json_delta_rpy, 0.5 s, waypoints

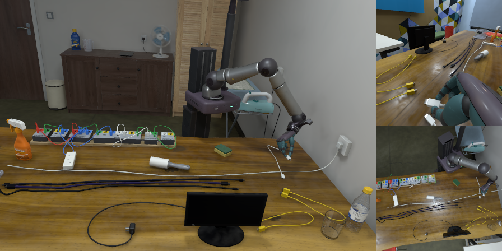R 582 157 880, 52 -19 -83, -16 -98 12, 4, tips 16 34 124, 16 61 125, 6 45 63, -10 43 56, -22 42 51. Base. Camera 1432 -1001 1647, -77 47 -43, 49 87 7

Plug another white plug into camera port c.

{"arm": {"position": {"x": -83.0, "y": -116.8, "z": 71.8}, "rotation": {"roll": -6.5, "pitch": 25.2, "yaw": -3.2}, "grip": 0.00, "thumb": {"thumb_x": 1.5, "thumb_y": 16.2, "thumb_z": -5.9}, "index": {"index_x": 2.3, "index_y": -16.2, "index_z": -5.9}, "middle": {"middle_x": 0.0, "middle_y": 0.1, "middle_z": 0.0}, "ring": {"ring_x": 0.2, "ring_y": -0.3, "ring_z": 0.1}, "little": {"little_x": 0.7, "little_y": -0.8, "little_z": 0.6}}, "base": {"forward": -0.1, "left": 0.0, "turn_left": 0.0}}
